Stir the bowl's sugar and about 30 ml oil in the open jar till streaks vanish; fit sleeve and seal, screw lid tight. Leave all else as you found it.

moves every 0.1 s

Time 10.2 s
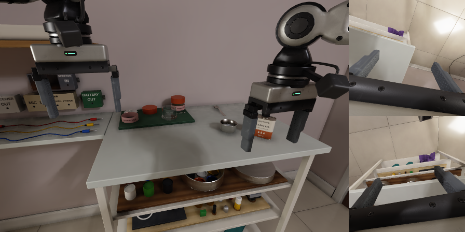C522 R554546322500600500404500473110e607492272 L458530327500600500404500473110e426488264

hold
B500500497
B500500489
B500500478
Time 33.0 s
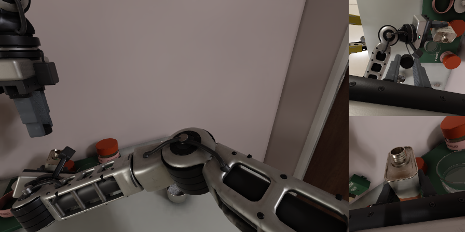C522 R413582344449531580583542536044e509541302 L440535317500600500471500596026e413485251

R499501501496502510500e506515503
R503498502493500518500 L500500500
R504496502490500524500
R505496502489500527500
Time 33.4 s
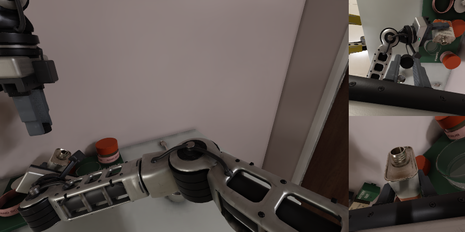C522 R414580345444526578570565529044e514547304 L440534317500600500471500596026e413485251

R506499502488500528500
R505501502488500528500
R504503502489500528500e514523501
R503503501490500525500
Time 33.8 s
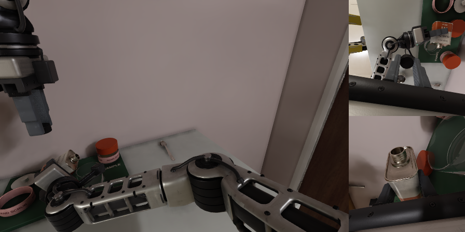C522 R416581346435513575536592515044e522557307 L440534317500600500471500596026e413485251

R502501501492500521500
R501498501494500516500
R500497500495500512500
R500497500497500508500
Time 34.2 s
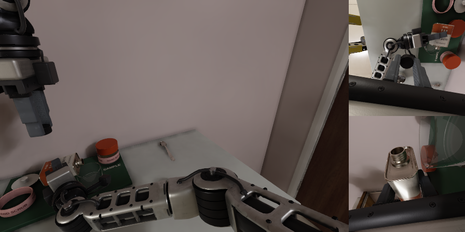C522 R416581346433504574511599505044e524564306 L440535317500600500471500596026e413485251

R501498500498500505500
hold
hold
hold
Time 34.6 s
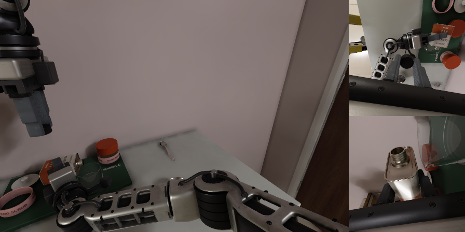C522 R417580346433502574507600503044e524565305 L440535317500600500471500596026e413485251

hold
hold
R500498500498500505500
R500496500497500509500
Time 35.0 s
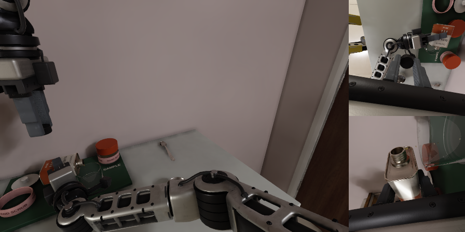C522 R417580346433501574504600502044e524565305 L440535317500600500471500596026e413485251

R501497500498500506500
hold
hold
hold
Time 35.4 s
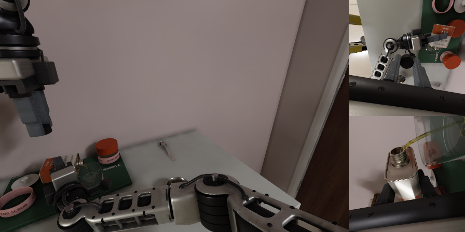C522 R417579346433499574498600500044e525566305 L440535317500600500471500596026e413485251

hold
hold
R500499500499500503500
R500498500498500505500
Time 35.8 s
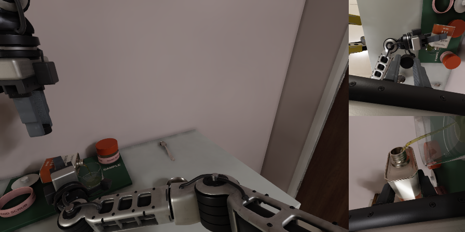C522 R417579346433498574497600499044e525567305 L440535317500600500471500596026e413485251

R500498500
hold
R500500500500500501500
hold
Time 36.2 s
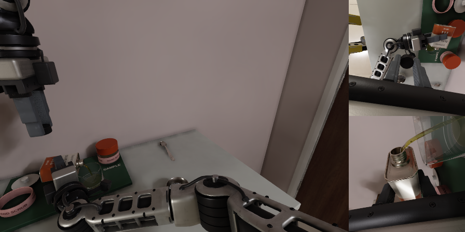C522 R417579347433497574494600498044e525567304 L440535317500600500471500596026e413485251

hold
hold
hold
hold
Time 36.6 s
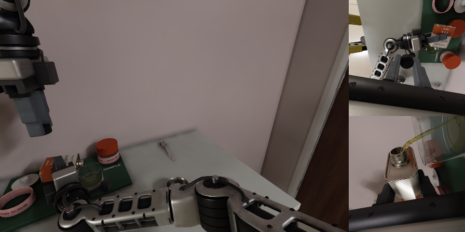C522 R417579346433497574493600498044e525568304 L440535317500600500471500596026e413485251

hold
hold
hold
hold
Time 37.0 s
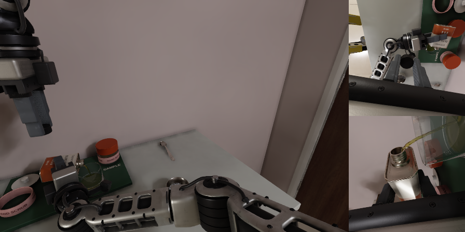C522 R417579346433497574493600498044e525568304 L440535317500600500471500596026e413485251

hold
hold
R500500500501500498500
R500503500505500487500
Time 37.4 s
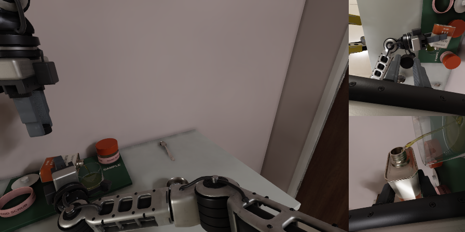C522 R417579346433497574495600499044e525567304 L440535317500600500471500596026e413485251

R500507500510500476500e498481507
R501505500511500473500e496475508
R501501500510500475500
R501498501508500481500
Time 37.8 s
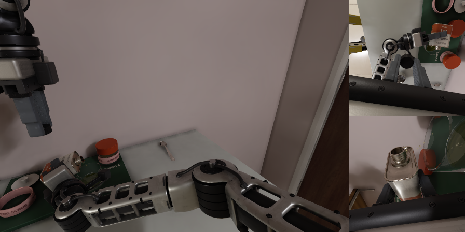C522 R417581347434511575531594513044e523558307 L440535317500600500471500596026e413485251

R501497500506500485500
R498497499506500484500
R495498498508500481500
R492502497511500475500
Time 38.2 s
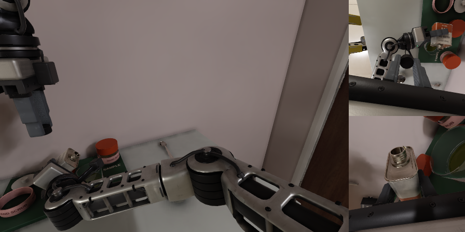C522 R416580346438520576554581523044e520551307 L440535317500600500471500596026e413485251

R491504495513499470500
R497498494514496471500e486475494
R507491494514492476500e503471504
R521482492512484485500
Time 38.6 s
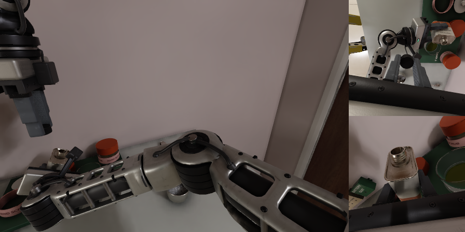C522 R415579344444528578579546541044e515541306 L440535317500600500471500596026e413485251

R532474490509477492500
R538470488508474495500
R541471486508473497500 L501500500500501500500
R543478484508472498500 L505501500500507500500
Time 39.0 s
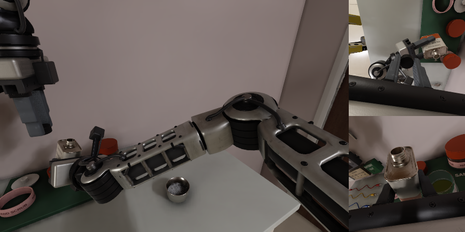C522 R431568339421525556562531572044e541527316 L440535317500600500471500596026e413485251

R547486483507471498500 L513503500500516500500
R550494482507471497500 L523505501500529500500
R552498481508472497500 L530507502500540500500
R552500481508472498500 L534509502500545500500
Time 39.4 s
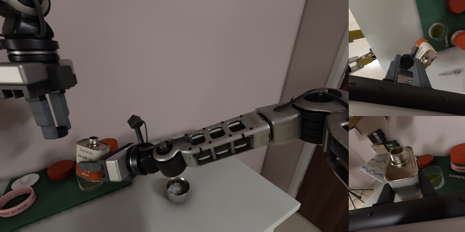C522 R452564331406525522527519594044e573527315 L449537317500600500512500599026e415486255

R553501482507471497500 L536509501500547500500
R556502483508471497500 L536509501500547500500
R556503483508472497500 L536509501500547499500
R552508483507473497500e527512484 L536508502500548499500e516508517
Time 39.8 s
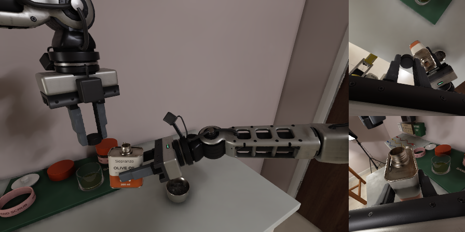C522 R476564323405528485486507599044e595538307 L465541318500600500574501567026e419491263

R546512485507474497500 L535508502500548500500e519507517
R533514490505480498500 L536509501500548500500e519509517
R519515494503487498500 L536509501500548499500
R508510497501493499500 L534508502500546499500
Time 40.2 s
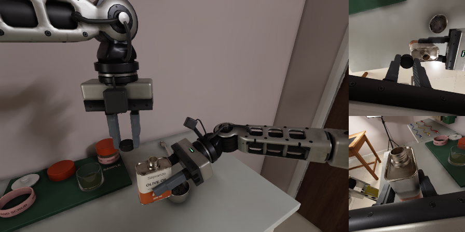C522 R490570318415534460458500591044e599541304 L481545318500600500600500500026e428495270

R503503499 L532508502500543500500
L525506501500533500500
L516504500500522500500
L507502500500511499500
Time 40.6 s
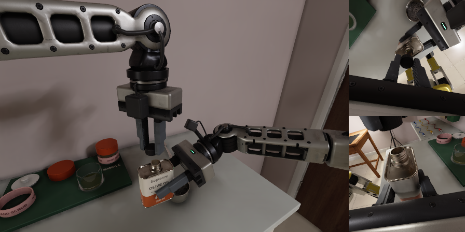C522 R491571318416534458456500590044e599541304 L492547319499600500587500451026e436499275

hold
L500500500500500500500
hold
hold
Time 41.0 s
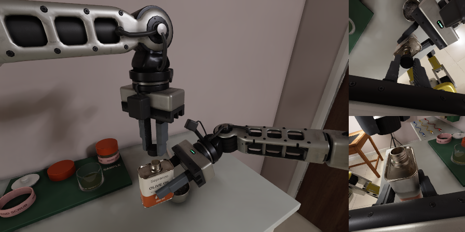C522 R491571318416534459456500590044e599541304 L493547319500600500586500448026e436499275

L500505500
L500511500
L500514501
L501514501500497500500
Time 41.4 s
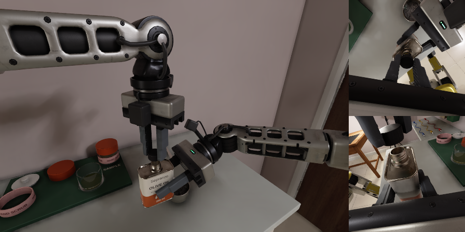C522 R491571318416534459456500590044e599541304 L493551319500600500586500449026e435501276

L500510501500478501500
L499505501500458501500
R500500500 L499502500501449500500e504488493
L499501499501447500500
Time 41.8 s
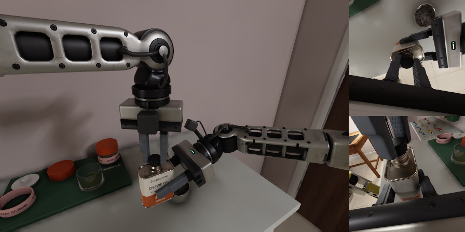C522 R491571318416534459456500590044e599541304 L493554319499600500600501498026e436499275

L500500498500447501500
L501500498500447501500
L502500499500447500500
L502500500500447500500
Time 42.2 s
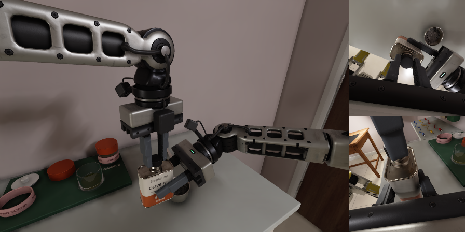C522 R491571318416534458456500590044e599541304 L493554319499600500570501571026e439494272

L502500501500447500500
L501500502501447500500e512487492
L500500501501447500500
L499500499500451500500
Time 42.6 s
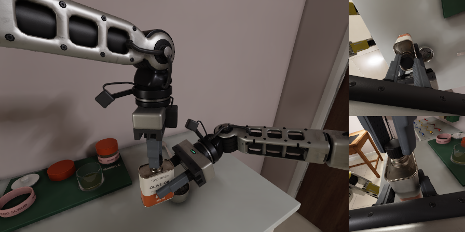C522 R491571318415534459456500590044e599541304 L493555320499600500498500600026e444489269

L499501499500470500500
L500502500500490500500
L500503499
L500503500500500500500
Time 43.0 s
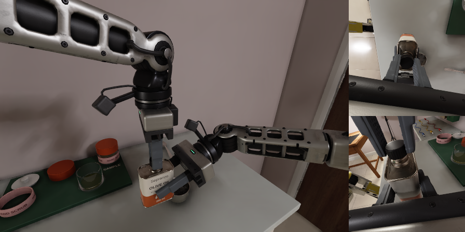C522 R491571318416534459456500590044e599541304 L493555319500600499471500596026e445487268

hold
hold
R500500500501500500500
hold
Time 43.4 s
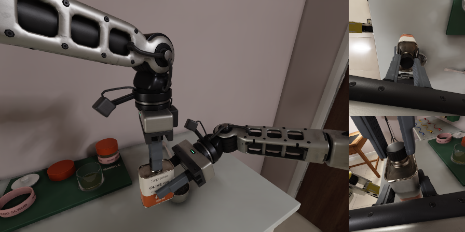C522 R491571318416534459456500590044e599541304 L493556319499600500471500596026e445487268

L500500500500502500500
L500500500499515500500
L500500500499530499500
L500500500499542499500
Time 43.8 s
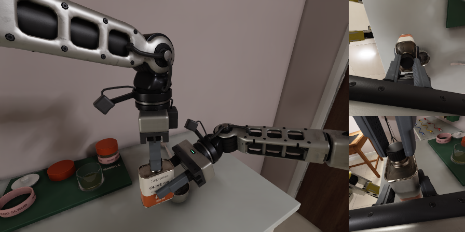C522 R491571318416534459456500590044e599541304 L493556319499600500494500600026e443489269

L500500499499550500500
L500500500499553500500
L500500500499553499500
L500500500499553499500
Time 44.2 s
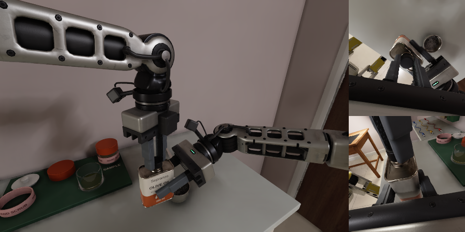C522 R491571318415534459456500590044e599541304 L493556319500600500565500576026e439494272

R500500500 L500500499499553500500
L500500499499553500500
L500500499499553500500e496509505
L500500499499553500500
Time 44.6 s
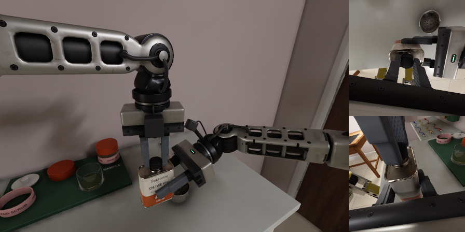C522 R491571318416534459456500590044e599541304 L493556319500600500600500505026e436499275

L500500499499554500500
L500500500499554500500
L499500500499553500500
L499500500499553500500
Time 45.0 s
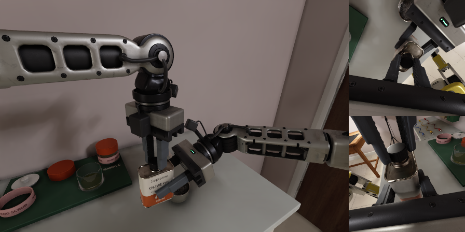C522 R491571318415534459456500590044e599541304 L493556319500600499573500431026e434504278

L499500500499553500500
L499500500500553500500e499506503
L499500500500553500500
L499500500500554500500
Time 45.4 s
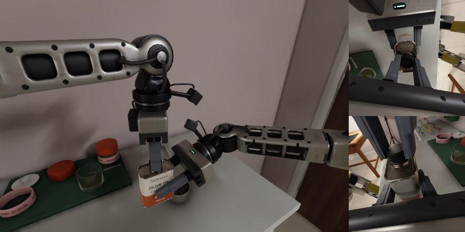C522 R491571318416534459456500590044e599541304 L493556319500600499501499400026e434508280

L500500500500554500500
L500500500500553500500
L500500500500553500500
L499500500500553500500
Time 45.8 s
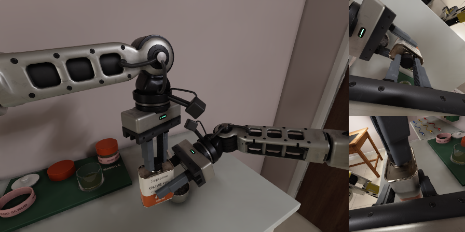C522 R491571318416535459456500590044e599541304 L493556319499600499428499430026e433512281

L499500500500552500500
L500499500500547500500
L500499500500539500500e500501500
L500500500500524500500
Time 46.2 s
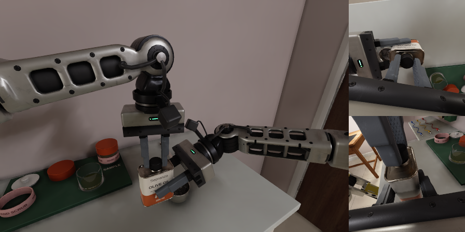C522 R491571318415535461459500591044e599541303 L493556319499600500401499489027e433514282

L500499499499511500500
hold
hold
L500500499501503500520
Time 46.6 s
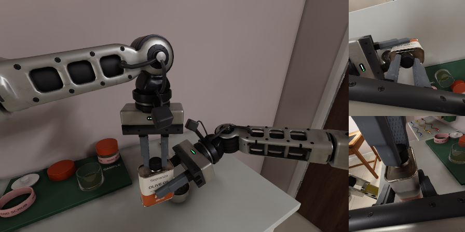C522 R491571318414534461459500591044e599541303 L493556319499600499400499495026e433514282

hold
hold
hold
L501500500499501500500
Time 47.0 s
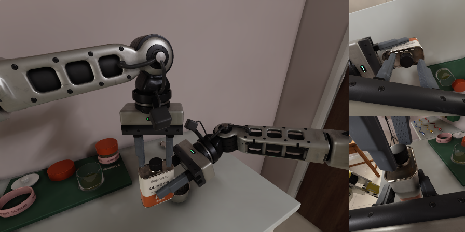C522 R491571318416534459456500590044e599541304 L493556319499600500400499498046e433514282

hold
L500500500
hold
hold
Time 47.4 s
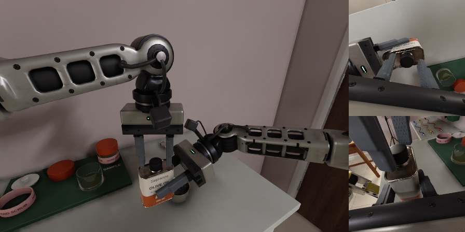C522 R491571318416534459456500590044e599541304 L493556319499600499400499499046e433514282

hold
R501500501 L500499500
R506502503500503500500 L500495500
R513504507500507500500 L500490500
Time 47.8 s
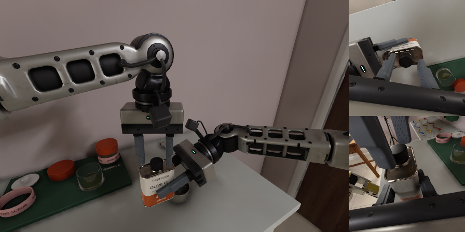C522 R492571319415535460458500591044e600541303 L493555319499600499400499498046e434514282

R525507512500511500500 L501485501501497499500
R535510517500515501500 L502484503501492497500
R541511520500518501500 L505496507502482493500
R544511521499520500500 L507512511502472488500
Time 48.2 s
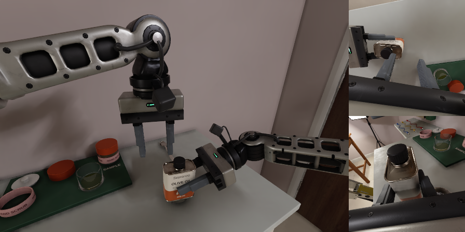C522 R506575326408534480478499598044e612542292 L494551321505600501401505484046e433512281

R544513521499520500500 L508525514501465484500
R543516521500520500500 L509530516500461482540
R541520520500519500500 L510532517498460480540
R539524519500519500500 L510532517496461479540
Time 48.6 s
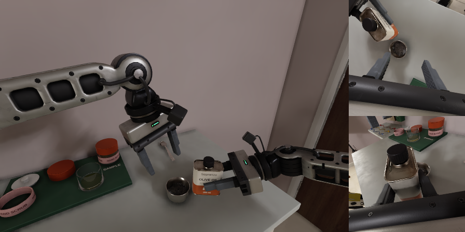C522 R525582335406534508509500600044e621542278 L498563328528595510430528435082e424522282

R532527516500517500500 L509532516493462478512
R525527512500513500500 L509531516490463477500
R515523507499508500500 L509531517488464476500
R507517503 L509531517486466475500e489530495
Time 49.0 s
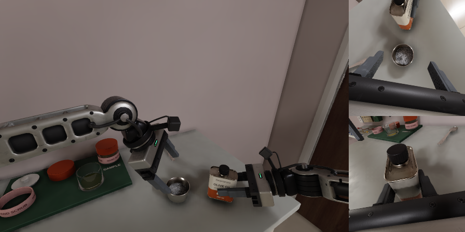C522 R536594340410533527529501596044e624543273 L502577335551584520487530406094e417536280

R501510501500501500500 L509529516485469475500e493531496
R500504500 L507526515485472477500
R500501500 L506520510488480482500
R500501500500500500525 L503512507492487488500
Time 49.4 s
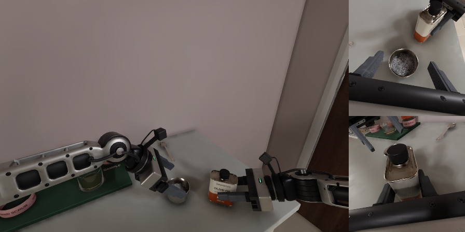C522 R537597340410534528530501596044e623544274 L506589341567569527533506406094e415549278

L501506504496494494500
hold
L500500500500500500500
hold
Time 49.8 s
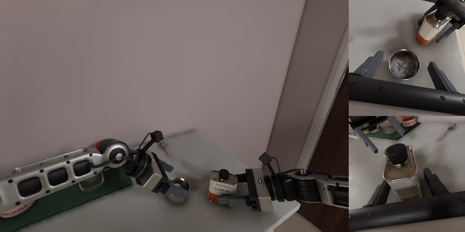C522 R537597340410533528530501596069e623544274 L506590342569567529538500408094e414551278

hold
R504498499 L502504500
R510496497 L503509501
R518493494 L505516502
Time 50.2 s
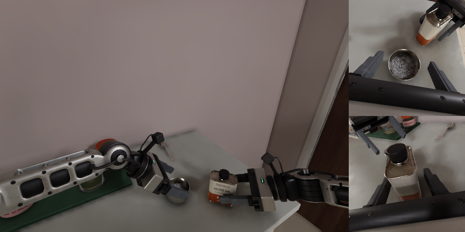C522 R539596340410533528530501596069e624543272 L507592342569567528538500407094e415552278

R524491492500500499500 L506520503
R530489492499501498500 L505520502
R531487493498502496500e508490475 L503516502499500501500
R527483500496503493500e506492478 L502509501
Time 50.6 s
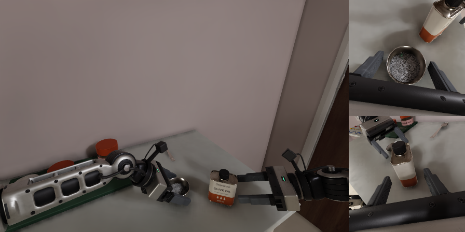C522 R551591336412537529531501595069e628538263 L509600343569567528538500407094e419556279

R520479509495505489500e505495486 L502504501500500500500
R509475521494507487500
R500472531493508486500 L500501500500500500460
R497473536493509485500 L500501500500500500460
